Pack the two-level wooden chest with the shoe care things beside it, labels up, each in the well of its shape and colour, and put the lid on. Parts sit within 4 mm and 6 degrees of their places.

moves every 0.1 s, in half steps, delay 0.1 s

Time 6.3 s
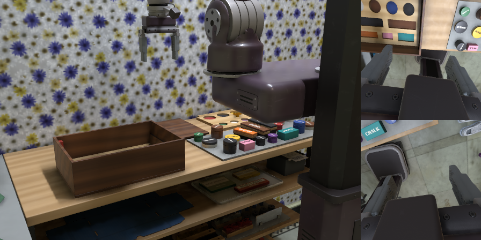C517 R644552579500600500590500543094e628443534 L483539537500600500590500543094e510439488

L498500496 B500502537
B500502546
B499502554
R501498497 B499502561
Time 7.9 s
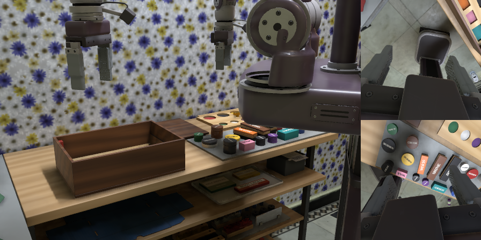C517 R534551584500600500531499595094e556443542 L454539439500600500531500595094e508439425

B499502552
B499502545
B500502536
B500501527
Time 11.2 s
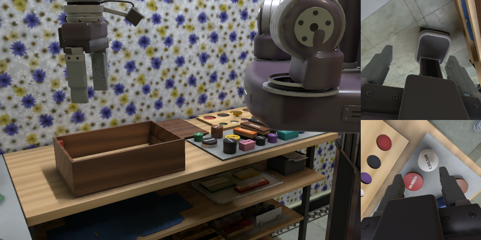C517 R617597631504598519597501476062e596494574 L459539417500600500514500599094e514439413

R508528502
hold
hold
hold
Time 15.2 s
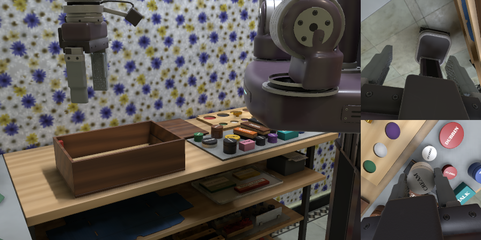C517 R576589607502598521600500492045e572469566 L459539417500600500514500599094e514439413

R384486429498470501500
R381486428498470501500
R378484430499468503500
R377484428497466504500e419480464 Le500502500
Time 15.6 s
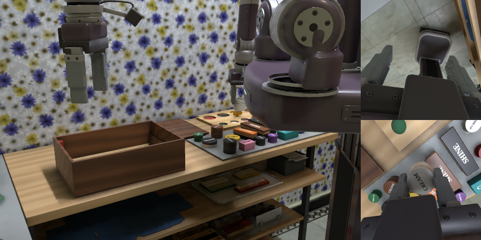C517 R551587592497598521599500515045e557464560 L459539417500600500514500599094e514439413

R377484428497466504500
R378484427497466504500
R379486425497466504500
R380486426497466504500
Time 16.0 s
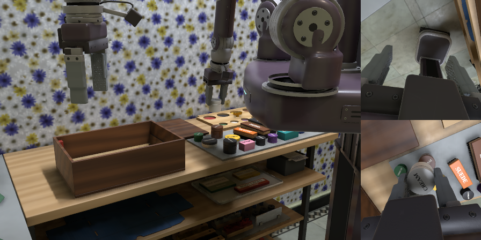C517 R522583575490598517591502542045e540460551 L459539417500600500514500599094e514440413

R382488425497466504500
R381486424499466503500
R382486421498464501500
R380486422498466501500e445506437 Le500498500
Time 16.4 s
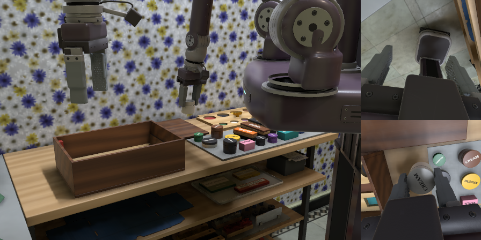C517 R501581562485598513579504561045e527459539 L459539417500600500514500599094e515440413

R379486420499466503500e448510437
R381486419499466503500e447510445
R383486423498468501500
R384484425498470501500
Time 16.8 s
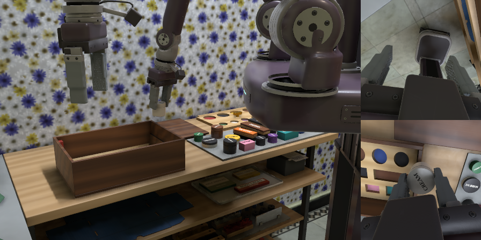C517 R472578544483598509560503580045e516461527 L459539417500600500514500599094e514439413

R385484426498470501500
R386486428499470503500
R384488429499472503500
R384492429503474501500
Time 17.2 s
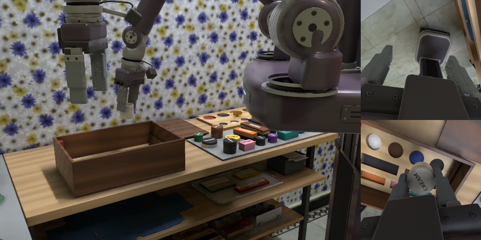C517 R450575531481598505544503590045e505467517 L459539417500600500514500599094e515439413

R387498430505476502500
R390510432505478502500
R401522440504482503500
R431534458502488504500
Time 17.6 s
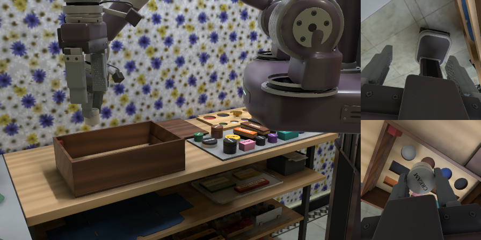C517 R426578517482598506529499596045e494482509 L458539417500600500514500599094e515439413

R463538474499492503500
R485524490
R498508496
hold
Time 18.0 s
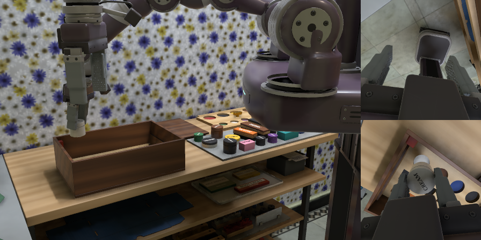C517 R421584514481598505526500597045e491490507 L459539417500600500514500599094e515439413

R502498499
R502504499
R501532497501500502500
R501562497502500504500
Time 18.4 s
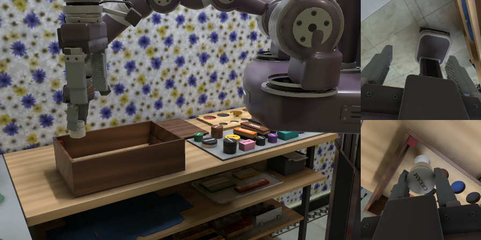C517 R421586513480598506526500597045e491492507 L459539417500600500514500599094e515439413

R504578498
R503576501
R503564501
R503552501
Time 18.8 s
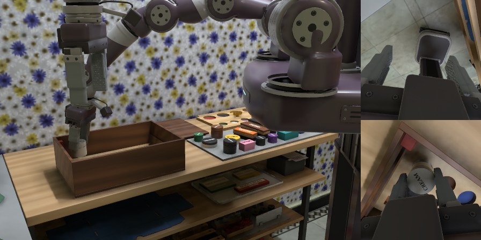C517 R421603513480598506526499597045e489506507 L458539417500600500514500599094e515439413

R503538501
R503526501
R502514499
R500508500
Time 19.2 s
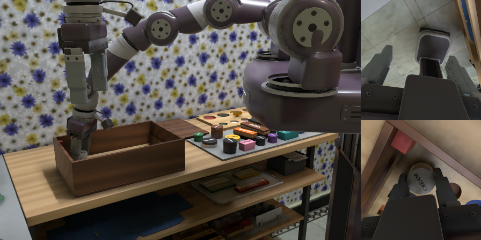C517 R421610513479598506526499597045e489512507 L459539417500600500514500599094e515439413

R501504502
hold
hold
R503500501501500502510
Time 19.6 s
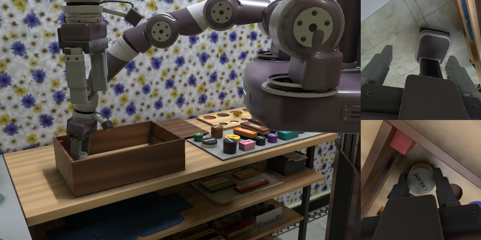C517 R421610513479598506526500597045e489513507 L459539417500600500514500599094e515439413

R503500501501500502508
hold
R500498500500500500500
R502484499
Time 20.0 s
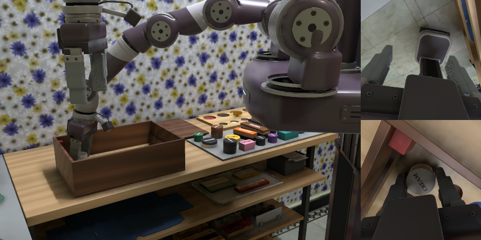C517 R421610513479598506526500597053e489513507 L458539417500600500514500599094e515439413

R503460501
R505430502
R512404505500502500500
R526390515499504498500
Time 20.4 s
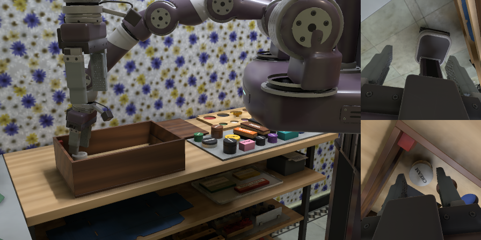C517 R422597513478597506526500596053e490499507 L458539417500600500514500599094e515439413

R550392530498506496500
R574410544497510495500
R594436556495516496500
R606464561494518494509
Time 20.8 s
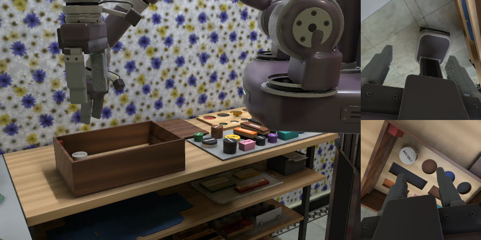C517 R436578522480598506534502594053e499475512 L459539417500600500514500599094e515439413

R612484564493520492500
R613498566495524491500
R614508568497524490500
R616512567497526490500
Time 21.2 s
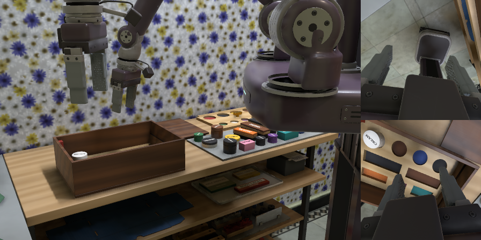C517 R460577536485599504548503587062e509465521 L459539417500600500514500599094e514439413

R616514567498526492500
R616516567498526492500
R615516565498526492500
R613514566498526492500
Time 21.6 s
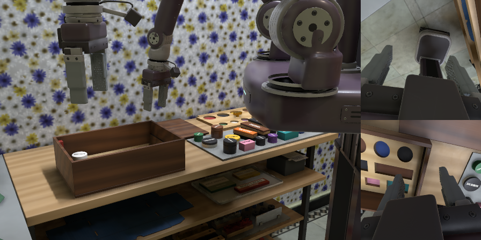C517 R484580551491599504564503576062e518462532 L459539417500600500514500599094e514439413

R613514566498526492500
R615518565497526490500
R613520566498524492500
R612526564496522493500
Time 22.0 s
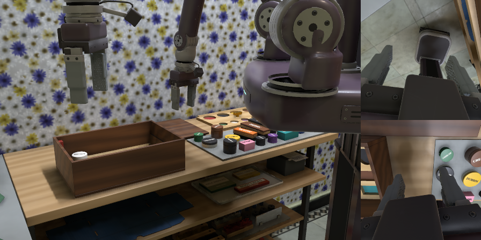C517 R508584566496600503577501563062e529462544 L459539417500600500514500599094e514439413

R610532560497520495500
R602544558497518495500
R590558551500514496500
R568562538500510496500
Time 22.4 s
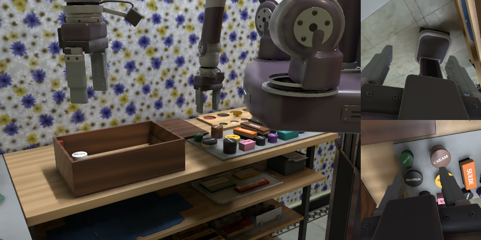C517 R531596579499600500585501552062e540470558 L459539417500600500514500599094e514439413

R540556519
R520540507502502499500
hold
R504502498
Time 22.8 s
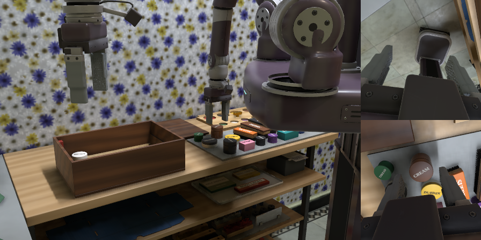C517 R535603581500600500586500551062e542478564 L458539417500600500514500599094e514439413

hold
hold
hold
R500514500
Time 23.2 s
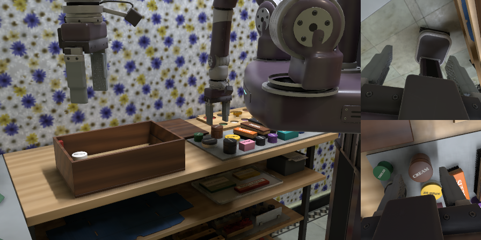C517 R535603581500600500586500551062e542478563 L459539417500600500514500599094e514439413

R500528500
R500532500
R501528497
R501518497
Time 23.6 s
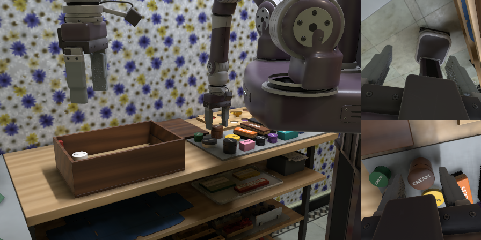C517 R535610581500600500586500551062e541485565 L459539417500600500514500599094e514439413

R502508499
hold
hold
R501498497500500500469
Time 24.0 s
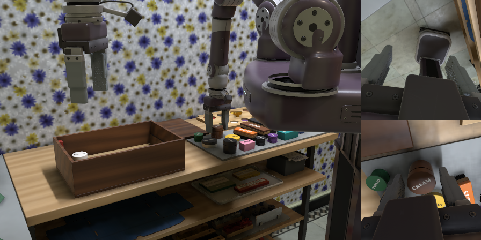C517 R535611582500600500586500551062e541486566 L459539417500600500514500599094e514439413

hold
hold
hold
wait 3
R501476497
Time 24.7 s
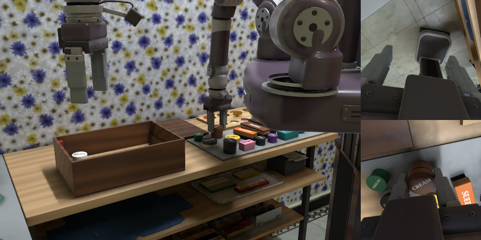C517 R534611581500600500586500551045e541486566 L459539417500600500514500599094e514439413

R494452494
R473434480500496500500
R446426463500490500500
R420432450500484500500
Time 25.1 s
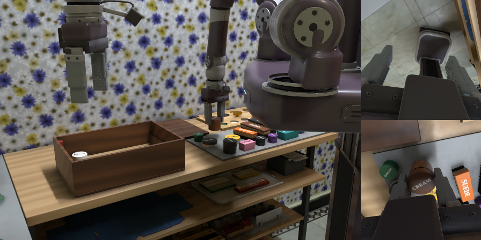C517 R528598578500600501585499553045e538474559 L459539417500600500514500599094e514439413

R403444439498480501500
R394456435498476501500
R392462431498474501500
R392468431498472501500
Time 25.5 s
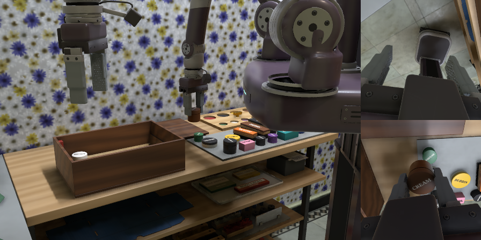C517 R503587562501600501573499569045e525466545 L458539417500600500514500599094e514439413

R392472431498470501500
R389474431497470504500
R389474431497470504500
R387474432499470503500
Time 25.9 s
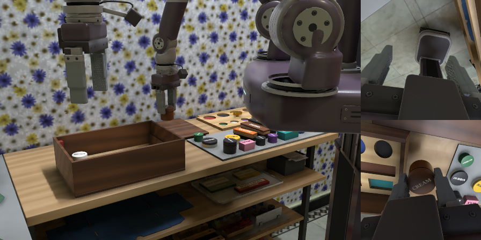C517 R482582550500600501558499582045e514465532 L459539417500600500514500599094e514439413

R387476432499470503500
R387482430499470503500
R387492430498472501500
R389508431498474501500
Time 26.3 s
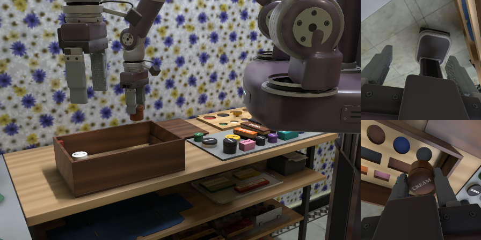C517 R457579535500600501539499592045e503471521 L459539417500600500514500599094e515439413

R394526435499476503500
R413554445500482504500
R437574459500488504500
R464572476
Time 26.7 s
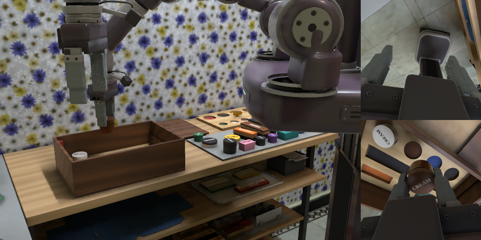C517 R438592522500600501526499597045e493489514 L458539417500600500514500599094e515439413

R485558490499498503500
R496532497
R502510499
hold
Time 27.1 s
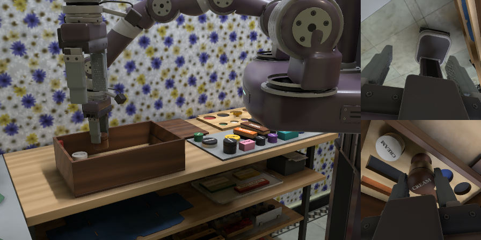C517 R436598522499600501525500597045e491497514 L459539417500600500514500599094e515439413

hold
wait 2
R503498501
R504498503
hold
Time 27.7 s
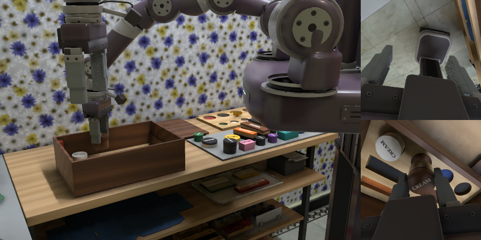C517 R436598522499600501525500597045e491497514 L459539417500600500514500599094e515439413

hold
R502498499
hold
R502504499
R504518500
R504530500
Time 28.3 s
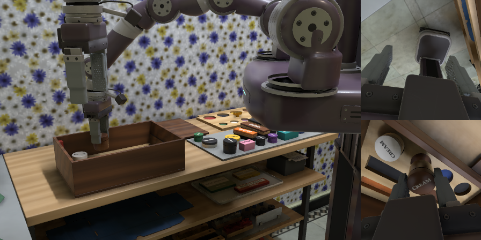C517 R437600522499600501525500597045e491499514 L459539417500600500514500599094e515439413

R504536500
R502536499
R502532499
R503524501
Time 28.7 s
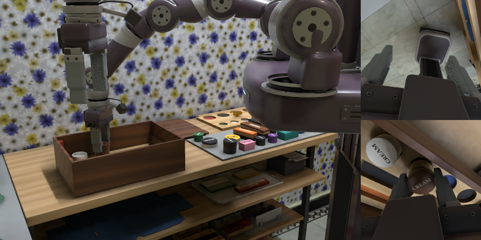C517 R437608522499600501525500597045e490506514 L458539417500600500514500599094e515439413

R503514501
R502506499
R502502499
hold
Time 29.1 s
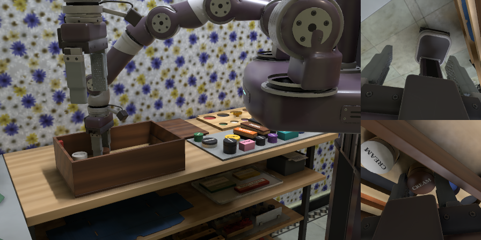C517 R437610522499600501525500597045e490508514 L459539417500600500514500599094e515439413

hold
R503500501500500500510
R503500501500500500508
hold
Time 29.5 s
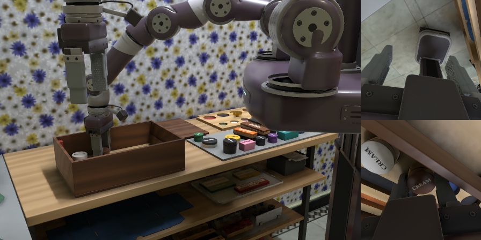C517 R437611522499600501525500597053e490509514 L459539417500600500514500599094e515439413

hold
R502484499
R504458500
R511428503500502500500
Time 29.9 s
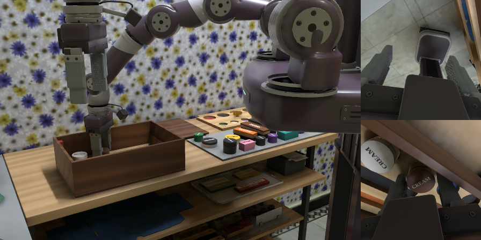C517 R437605522499600501526500597053e491504514 L458539417500600500514500599094e515439413

R522402506500504500500
R540392515500508500500
R564394525499512498500
R586410533499516498500
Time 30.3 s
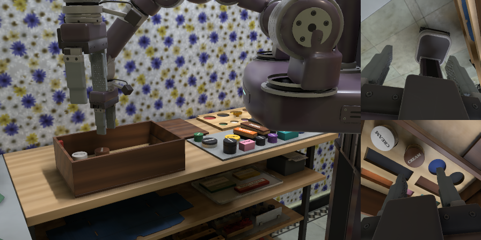C517 R445585525498600501531500595053e497481516 L459539417500600500514500599094e515439413

R603434539501522497500
R615458544500528496500
R622478548498532496500
R624494548498534496509
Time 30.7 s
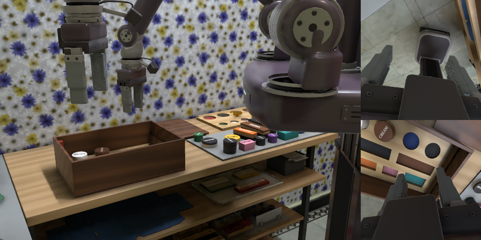C517 R472575536498600500552501586053e510463521 L459539417500600500514500599094e514439413

R626504547501536497500
R625508546501538497500
R623508547501538497500
R624510548501540497500
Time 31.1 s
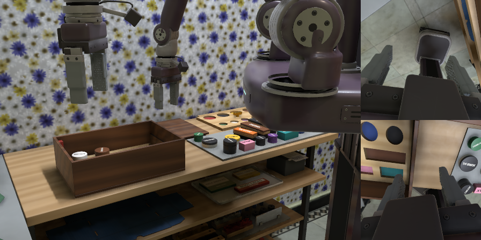C517 R495577545498600500571501571062e522457529 L459539417500600500514500599094e514439413

R626510547501542497500
R625510546501542497500
R623510547501542497500
R623510547501542497500
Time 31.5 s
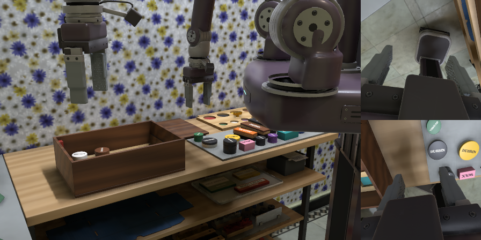C517 R521579556499600500589501545062e536456540 L459539417500600500514500599094e514439413

R623510547501542497500
R623510547501542497500
R625508546501542497500
R623508547501542497500
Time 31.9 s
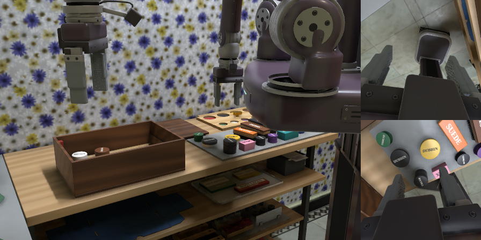C517 R551582567499600500599501512062e553457550 L459539417500600500514500599094e514439413

R624508548501542497500
R624510548501540497500
R624510548501538497500
R625510546501536497500
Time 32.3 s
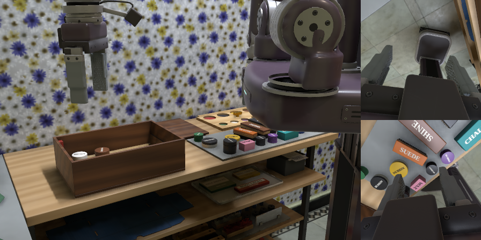C517 R574584577499600500599501486062e573460556 L459539417500600500514500599094e514439413

R625512546501534497500
R623520547501532497500
R622526548501530497500
R615538544501526497500
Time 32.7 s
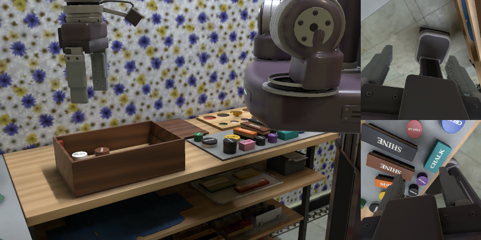C517 R600589587499600500593501462062e590468560 L459539417500600500514500599094e514439413

R602552538501522497500
R577558529501516497500
R545556516501510497500
R521540505
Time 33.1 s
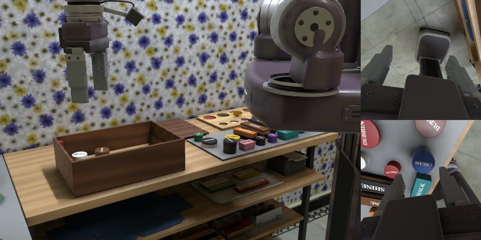C517 R617601594499600499587501451062e601482564 L459539417500600500514500599094e514439413

R506518499
hold
hold
hold
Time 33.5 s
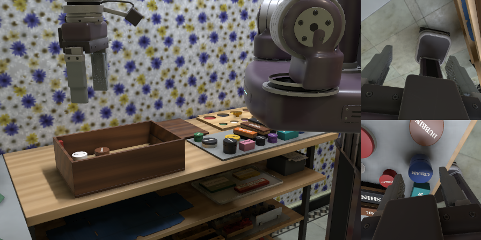C517 R618603594500600500587500451062e602484565 L459539417500600500514500599094e514439413

R500520500
R500540500
R501538497
R501524497
